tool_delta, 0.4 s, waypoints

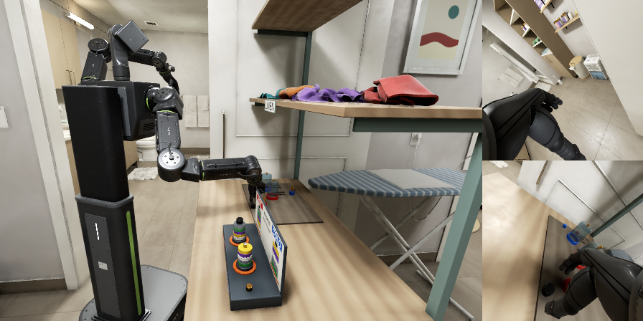R 66 440 945, 0 100 0, 35 0 94, 55, tips 12 5 105, 20 73 106, 5 73 105, -8 33 55, -18 33 50. L -406 1 1450, 0 100 0, -31 0 -95, 81, tips 13 10 103, 18 -89 104, 3 -90 105, -11 -90 102, -24 -88 86. Base. Camera 493, 1 27 96, 100 -2 0

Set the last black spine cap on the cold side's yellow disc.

R500500502500500500501t500500500i501501500m500500500r500500499l500500500 L500501500 B500500500
